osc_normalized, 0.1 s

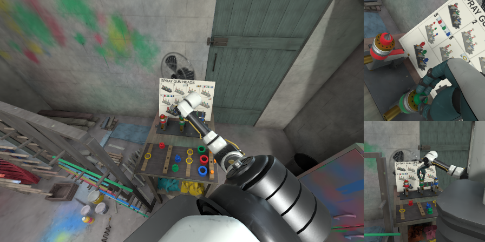R 514 -436 973, 0 0 -100, 96 -28 0, 12, tips 8 33 123, 24 58 124, 8 63 126, -10 42 56, -22 42 51. Base. Head -40 45. Camera 56 -55 1538, 54 -45 -71, -64 -77 0

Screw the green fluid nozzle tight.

[-0.002, -0.005, -0.001, 0.000, 0.000, 0.000, 1.00, 0.007, 0.002, -0.002, 0.000, 0.000, 0.000, 0.000, 0.000, 0.000, 0.000, 0.000, 0.000, 0.000, 0.000, 0.000, 0.000, 0.000, 0.000, 0.000, 0.000]
